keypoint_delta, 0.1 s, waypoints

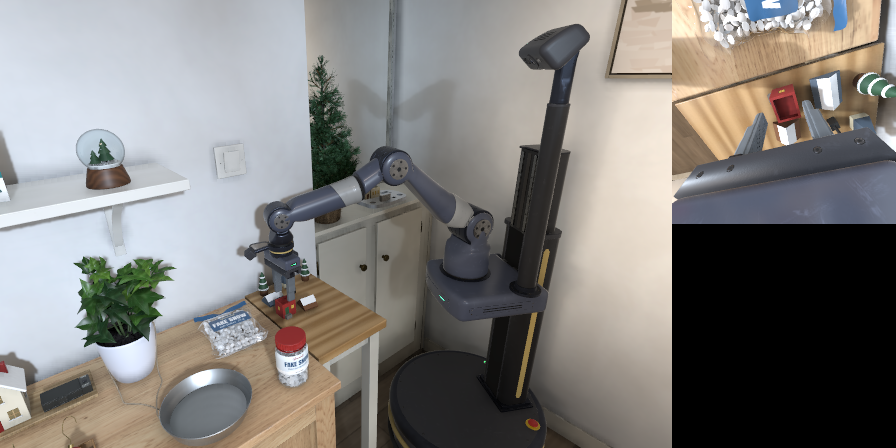R -157 574 936, -1 100 -1, -66 0 75, 53. Base. Camera 648, -1 37 93, 100 2 0

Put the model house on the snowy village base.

R500500503500499497501500498 B500501500
